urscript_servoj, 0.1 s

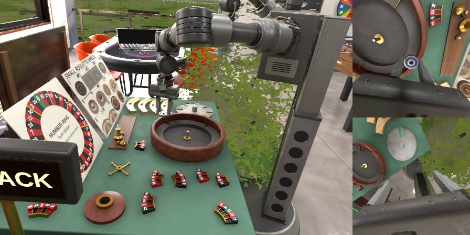R joints 127 -8 -89 116 -68 30 -140, 311 60 322, 0 0 -100, 0 -100 0, 110. L joints 102 55 -118 112 -71 -1 60, 459 390 107, 1 0 -100, 100 8 1, 36. Torso joints 750. Base. Camera 89 1257 557, 30 -84 -45, -93 -37 6
servoj([2.2102, -0.1428, -1.5556, 2.0199, -1.1890, 0.5246, -2.4405]) # right
rq_move(0) # right
servoj([1.7746, 0.9596, -2.0523, 1.9601, -1.2315, -0.0191, 1.0492]) # left
rq_move(171) # left
set_torso([0.750])
set_base([0.000, 0.000, 0.0000])

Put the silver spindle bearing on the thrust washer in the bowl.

servoj([2.1974, -0.1469, -1.5650, 2.0284, -1.1848, 0.5062, -2.4341]) # right
servoj([1.8072, 1.0757, -2.0675, 2.1803, -1.2701, -0.0713, 1.1445]) # left
rq_move(255) # left
set_torso([0.757])
set_base([0.000, 0.000, 0.0001])
